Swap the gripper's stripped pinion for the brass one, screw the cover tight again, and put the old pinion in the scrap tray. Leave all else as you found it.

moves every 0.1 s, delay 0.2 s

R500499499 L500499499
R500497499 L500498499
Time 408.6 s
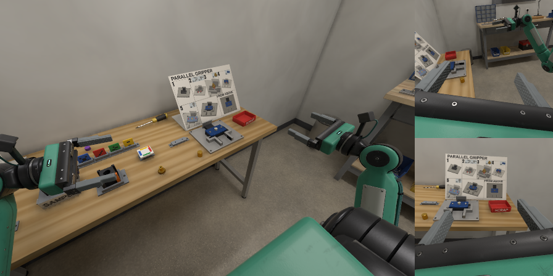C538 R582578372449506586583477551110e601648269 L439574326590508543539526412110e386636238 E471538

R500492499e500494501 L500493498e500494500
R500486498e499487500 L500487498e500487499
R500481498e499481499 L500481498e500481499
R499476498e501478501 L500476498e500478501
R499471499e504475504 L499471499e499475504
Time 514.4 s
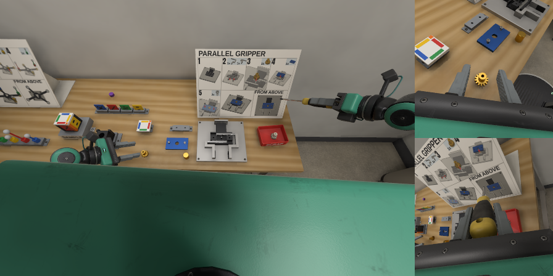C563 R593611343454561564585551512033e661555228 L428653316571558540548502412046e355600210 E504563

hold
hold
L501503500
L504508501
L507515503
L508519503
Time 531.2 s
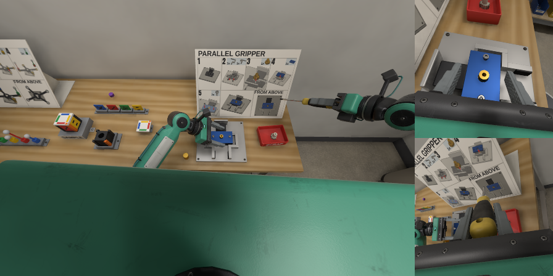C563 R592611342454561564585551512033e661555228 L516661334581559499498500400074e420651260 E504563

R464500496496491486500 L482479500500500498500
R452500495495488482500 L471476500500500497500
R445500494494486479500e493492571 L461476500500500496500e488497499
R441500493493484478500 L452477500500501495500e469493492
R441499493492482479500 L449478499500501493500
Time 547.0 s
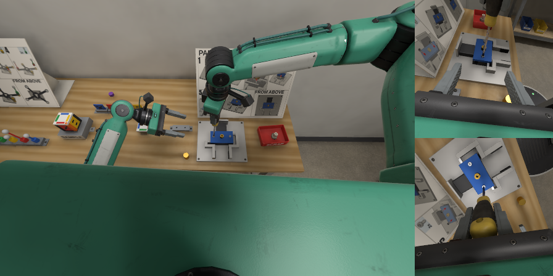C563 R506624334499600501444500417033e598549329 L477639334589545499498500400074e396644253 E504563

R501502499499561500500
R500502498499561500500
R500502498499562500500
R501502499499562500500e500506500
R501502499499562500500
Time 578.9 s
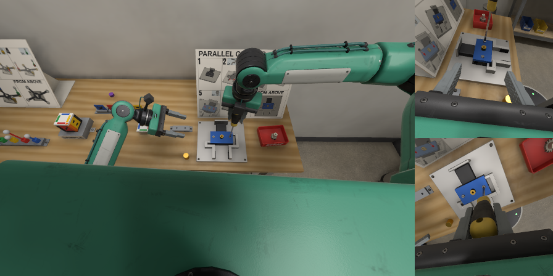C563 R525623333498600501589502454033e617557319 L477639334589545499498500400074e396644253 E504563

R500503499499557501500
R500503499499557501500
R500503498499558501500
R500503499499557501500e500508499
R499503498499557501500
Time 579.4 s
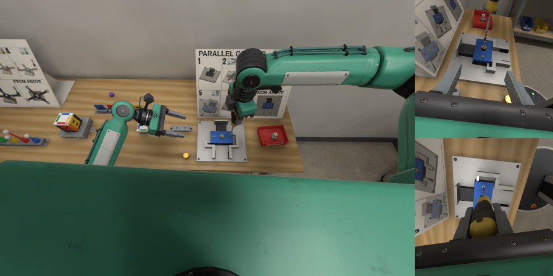C563 R525624333498600501506501400033e617561318 L477639334589545499498500400074e396644253 E504563

R499503499499557500500
R499503499500558501500e498506500
R500503499500557501500
R500503499500557501500
R500503499499557501500
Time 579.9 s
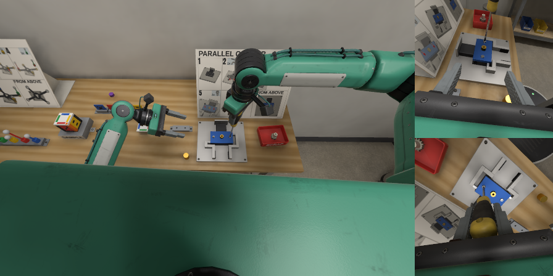C563 R524624333499600501417500444033e617564318 L477639334589545499498500400074e396644253 E504563

R500503499499558501500e501510498
R500503499500558501500
R500503499500557501500
R500503499500557501500e501510498
R500503499500557501500
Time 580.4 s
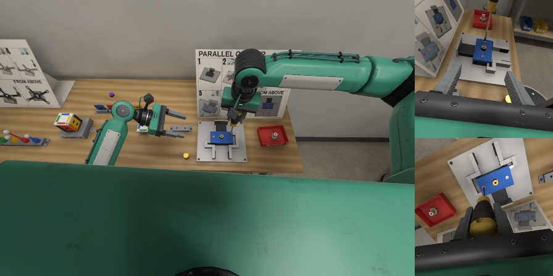C563 R524624333499600501409499542033e617569318 L477640334589545499498500400074e396644253 E504563

R500503499500557501500
R500502499500554501500e501508498
R501499499500535501500
R500495499500509501500
R500495499500478500500
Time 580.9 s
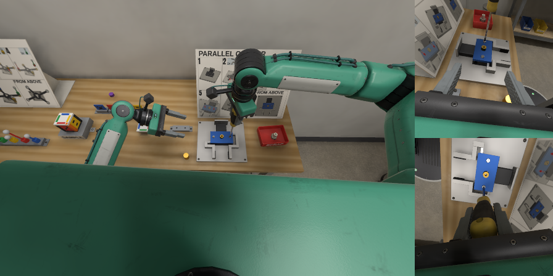C563 R524624333499600501477499597033e617572317 L477639334589545499498500400074e396644253 E504563

R500496499500453500500
R500499498501441499500
R500499498501439499500e500491502
R500499498500439499500
R501499499500438500500
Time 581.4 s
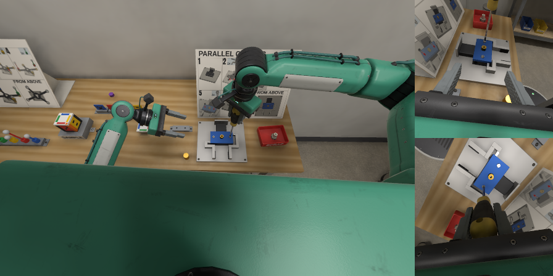C563 R524623333499600501416498554033e617569317 L477639334589545499498500400074e395644253 E504563

R501499499501438500500e500490501
R501499499501439499500
R500499499501439499500
R500499499500439499500
R501499498500438499500
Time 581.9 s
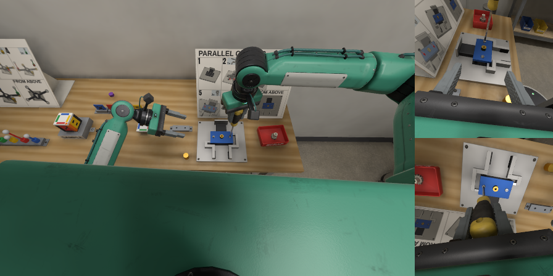C563 R524622333498600501415499448033e617564318 L477639334589545499498500400074e395644253 E504563

R501499499501438500500e501493500
R501499499501438500500
R500499499501439499500
R500499499501439499500e500494501
R500499500501438500500
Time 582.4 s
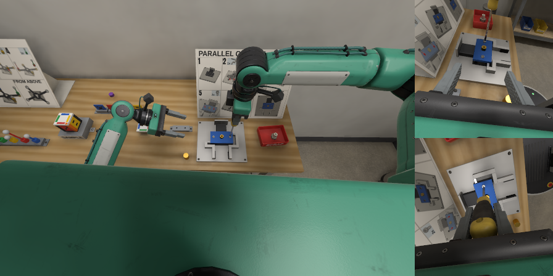C563 R524623333499600501510501401033e617561318 L477639334589545499498500400074e395644253 E504563

R501499500501438500500
R501499499501438499500e499494501
R500499499501439499500
R499499499501439499500
R500499500501438500500e498492501
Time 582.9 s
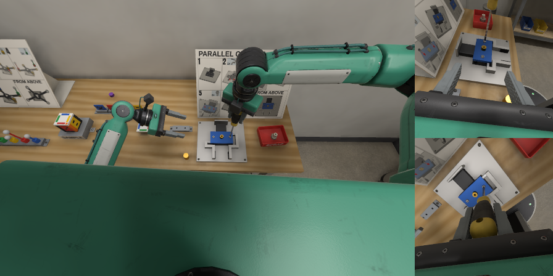C563 R525623333499600501594502466033e617558319 L477640334589545499498500400074e395644253 E504563

R500498499500442500500 Le501501502
R500498499500463500500
R500498499
hold
R501499499500500500500
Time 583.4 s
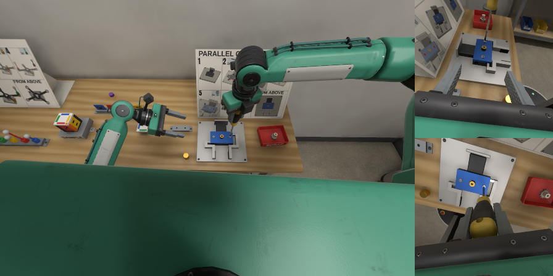C563 R524623333498600501591501542033e617555319 L477639334589545499498500400074e396644253 E504563

hold
R500499499
R500500499
R500503499
R500506499500504500500
R500504499500525500500
R500503498500547501500
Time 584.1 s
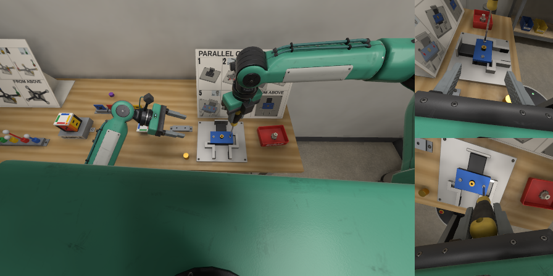C563 R524623333498600501591501542033e616556319 L477639334589545499498500400074e396644253 E504563

R501503498500559501500
R501502499499562501500
R500502499499562501500
R500502498499562501500e501507499
R500502498499562501500
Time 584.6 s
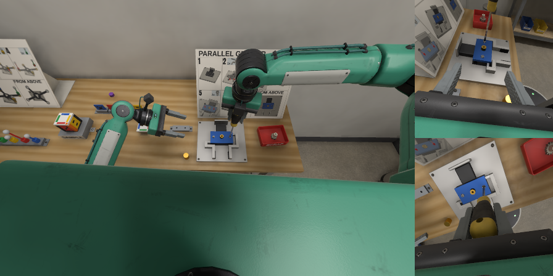C563 R525624334498600501589502455033e617560319 L477639334589545499498500400074e396644253 E504563

R500502498499562501500
R500502498499562501500e500509499
R500502498499562501500
R500503499499563501500
R499503499499562501500e500510499
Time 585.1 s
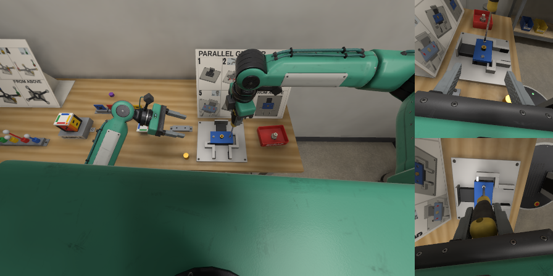C563 R525624333499600501498501400033e617563318 L477639334589545499498500400074e396644253 E504563

R499503499499562501500
R499503499499562501500e500508499
R500503499499562501500
R500503499500562502500
R500503499500562501500
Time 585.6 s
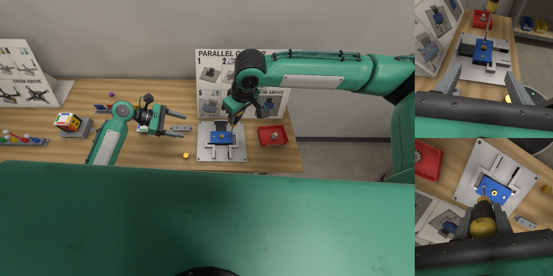C563 R524624333499600501409500458033e617567318 L477639334589545499498500400074e396644253 E504563

R500503499500562501500e500510498
R500503499499563501500
R500503499500562502500
R500503499500562502500e501511497
R500502500500558501500
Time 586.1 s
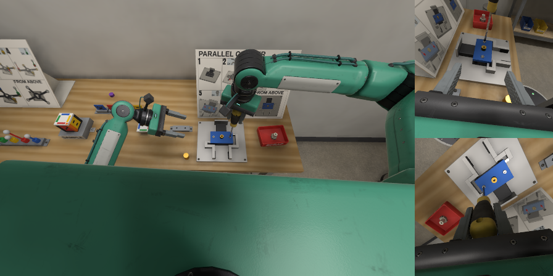C563 R524624333499600501423499564033e617573317 L477640334589545499498500400074e396644253 E504563

R500499500500537501500
R500495499500511501500
R500495499500478501500
R500496498501453500500
R500498498501441499500e501490502
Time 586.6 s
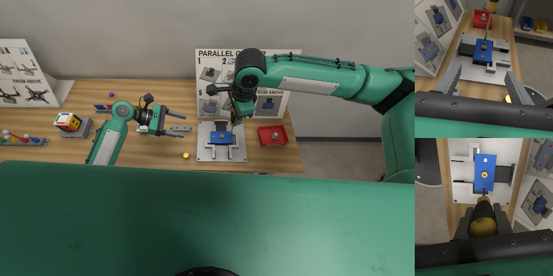C563 R524623333498600501473499596033e617574316 L477639334589545499498500400074e396644253 E504563

R500499498501439499500
R500499499501439499500
R501499499500438499500e500490502
R501499499500439499500
R500499498500439500500
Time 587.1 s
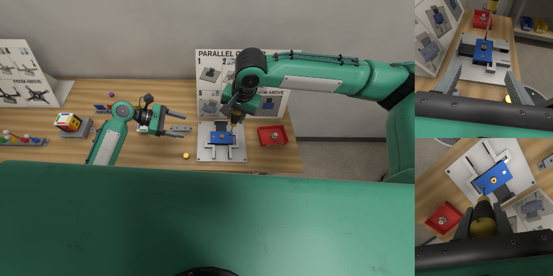C563 R524623333498600501403498523033e617569317 L477639334589545499498500400074e396644253 E504563

R500499498501438500500
R501499499501438499500e499491502
R501499499501438499500
R500499499501439499500
R501499499501439499500
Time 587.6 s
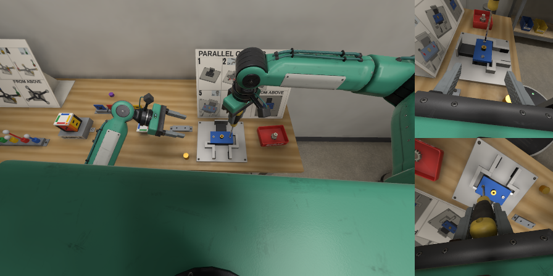C563 R524623333499600501437500422033e617565318 L477639334589545499498500400074e396644253 E504563

R501499499501438499500e500491501
R501499499500438500500
R500499500501439500500
R500499500501439499500
R500499499501438499500e498491502
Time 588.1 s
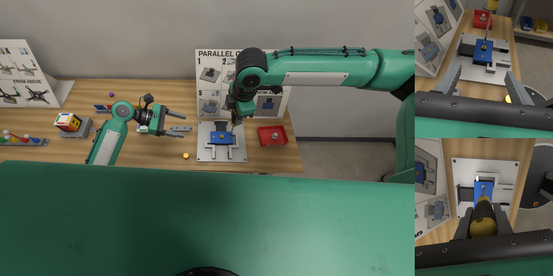C563 R525623333498600501543501410033e617562318 L477640334589545499498500400074e396644253 E504563

R500499499501438499500
R500499499501438500500
R500499499500438500500
R500499500500443500500
R500499500501464500500
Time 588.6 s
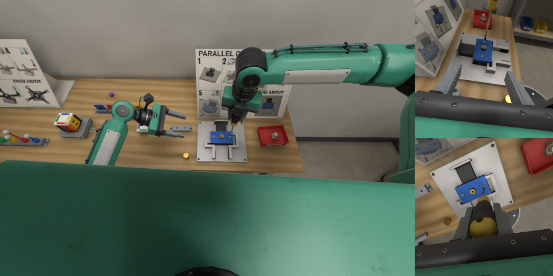C563 R524623333498600501600502500033e617558319 L477639334589545499498500400074e396644253 E504563

R500499499501486500500
hold
R500498499500499500500
hold
R500499499
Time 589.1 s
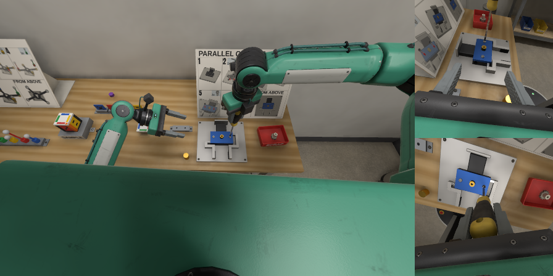C563 R524623333498600501591501542033e617558319 L477639334589545499498500400074e396644253 E504563

hold
R501503498
R501506499500504500500
R500505499500523500500e498503501
R500503499500544500500e500505500
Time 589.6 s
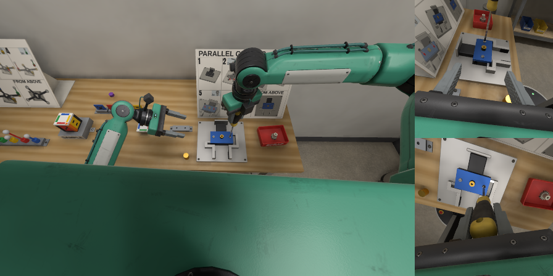C563 R525624333498600501591501541033e617559319 L477639334589545499498500400074e396644253 E504563

R500502499499554501500
R501502499499557501500e500507499
R501502498499557501500
R500502498500557501500
R500502498499557501500
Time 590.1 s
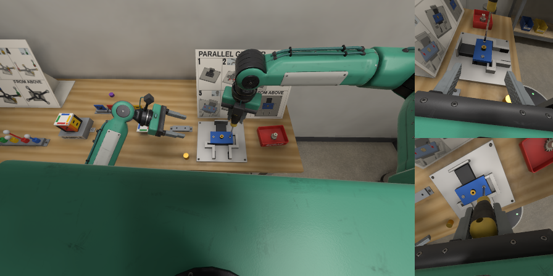C563 R525624333498600501588502453033e617561318 L477639334589545499498500400074e396644253 E504563

R500502498499557501500e500507499
R500502498499557501500
R500502498499557501500
R500502499499557501500
R500502499499557501500e500508499
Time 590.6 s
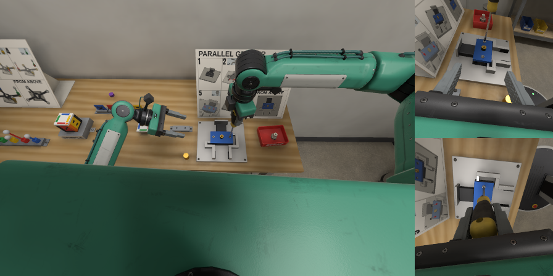C563 R525624333499600502505502400033e617565318 L477640334589545499498500400074e396644253 E504563

R500502499499557501500
R500502498499557501500
R499502499499557501500e499509499
R499503499499557501500
R500503499500557501500
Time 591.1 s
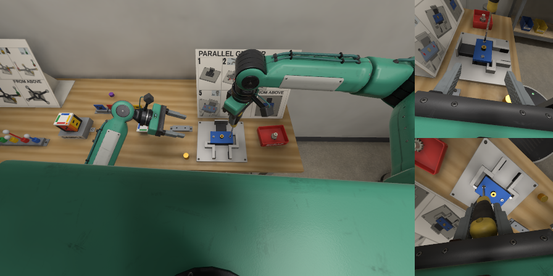C563 R524624333499600501417500444033e617568318 L477639334589545499498500400074e396644253 E504563

R500503499500557502500
R500503499500558502500e501510497
R500503499500557502500
R500503499500557501500
R500503500499557501500e499510498
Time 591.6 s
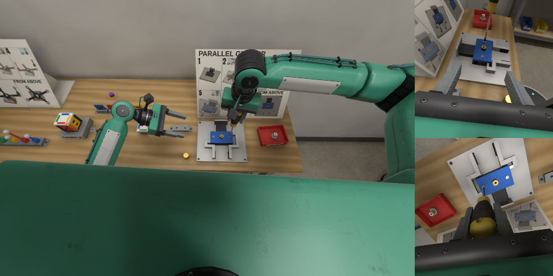C563 R524624333499600501410498543033e617573317 L477639334589545499498500400074e396644253 E504563

R500503500499557501500
R500502499500553501500
R500499499501534501500
R500495499500510501500
R500495499500478501500
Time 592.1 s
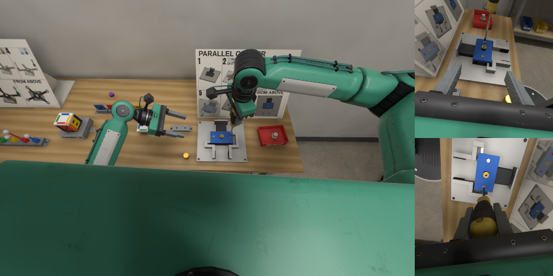C563 R524624333499600501477499597033e616577316 L477639334589545499498500400074e396644253 E504563

R500496498501453500500
R501498498501441499500e502488502
R501499498501439499500
R500499499500439499500
R500499499500439499500
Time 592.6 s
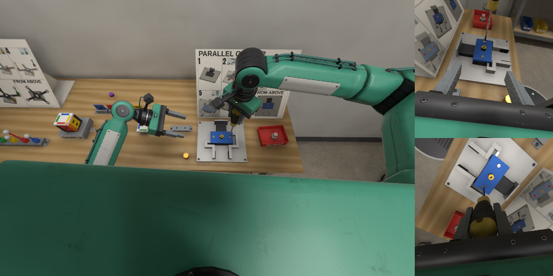C563 R524623333498600501416498554033e617573316 L477639334589545499498500400074e396644253 E504563

R500499499501438500500e500488502
R501499498501438500500
R501499498501438499500
R501499499501439499500
R500499500501439499500
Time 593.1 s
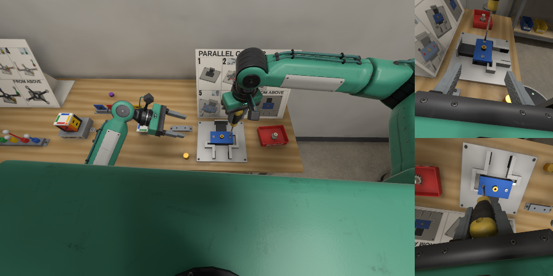C563 R524623333498600501415499448033e617568317 L477639334589545499498500400074e396644253 E504563

R501499500501439499500
R501499499501438499500e501491501
R501499499501438499500
R500499499501438499500
R500499499500439499500
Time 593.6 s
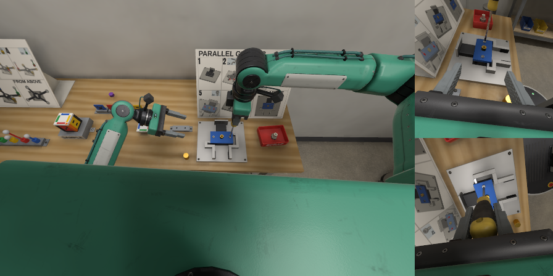C563 R525623333498600501510502401033e617564318 L477639334589545499498500400074e396644253 E504563

R500499499500438499500e501493501
R500499499501439500500
R500499499501438500500
R500499499501438499500e498492502
R500499500501439499500
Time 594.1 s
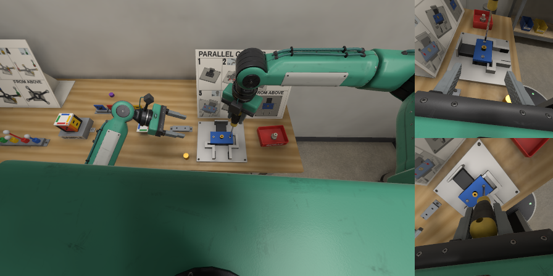C563 R525623333498600501594502466033e617562318 L477640334589545499498500400074e396644253 E504563

R500499500501443500500
R500499499500463500500
hold
R500499499500498500500
hold
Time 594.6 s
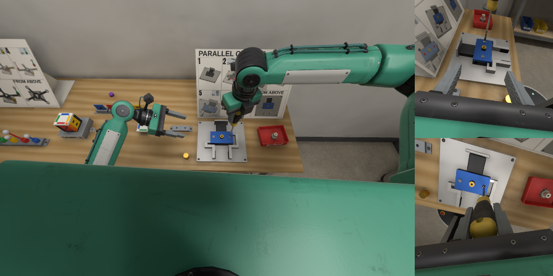C563 R524623333498600501591501542033e617559319 L477639334589545499498500400074e396644253 E504563

hold
R500503498
R500506498500503500500
R501505499500524500500
R501503499499547501500e500505499
R501503499499560501500
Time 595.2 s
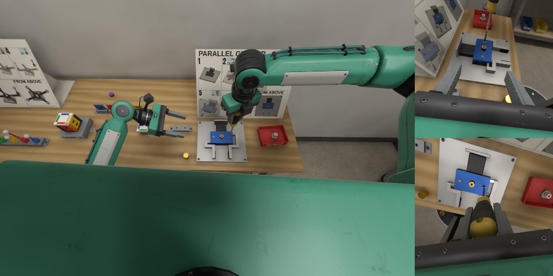C563 R524624333499600501596501529033e617560319 L477639334589545499498500400074e396644253 E504563

R501503498499562501500
R500503498499562501500
R500503498499562501500e500508499
R500503498499562501500
R500503498499563501500
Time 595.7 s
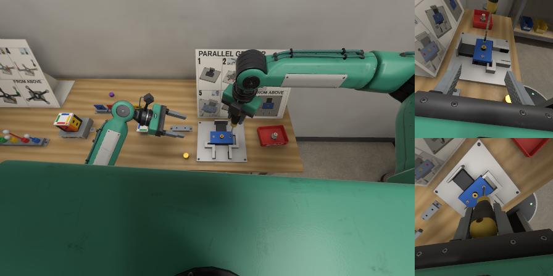C563 R524624333498600502570502428033e617564318 L477639334589545499498500400074e396644253 E504563

R500503498499562501500
R500503499498562501500e499509499
R500503499498562501500
R500503498499562501500
R499503498499562501500
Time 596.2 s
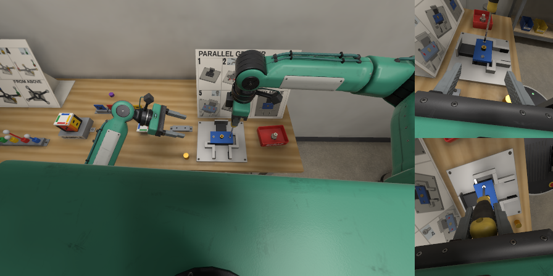C563 R524624333499600501466501406033e617568318 L477640334589545499498500400074e396644253 E504563

R499503498499562501500e499510499
R500503499499562502500
R500503499499562502500
R500503499499563502500
R499503499499563501500e499511498
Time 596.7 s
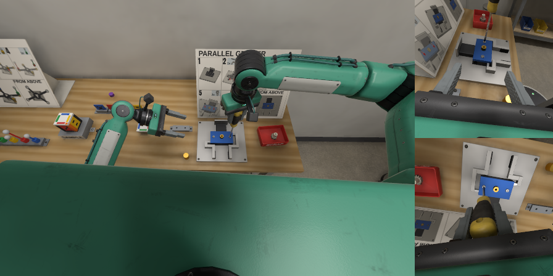C563 R524624333499600501401499490033e617573317 L477639334589545499498500400074e396644253 E504563

R499503499499562502500
R500503499499562502500
R500503499500562502500e500513496
R500502499500558502500
R500499499500537501500
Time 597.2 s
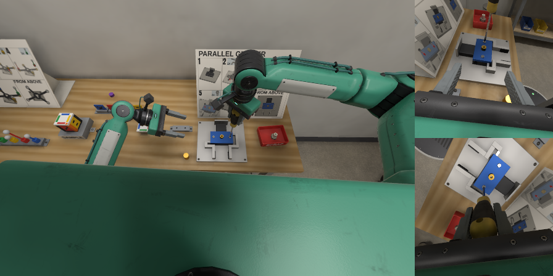C563 R524624333499600501448498585033e616578316 L477640334589545499498500400074e396644253 E504563

R500495500500511501500
R500495499500478500500
R500496498501453500500
R500498498501442500500e502488502
R500499499501439499500
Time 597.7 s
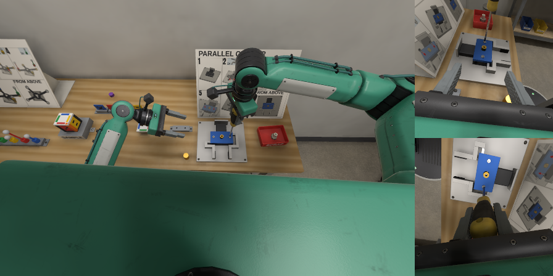C563 R524623333498600501446498584033e616578315 L477639334589545499498500400074e396644253 E504563

R500499499501439499500
R500499499500438499500
R501499499500438499500e501489502
R501499498501439499500
R500499498501439500500
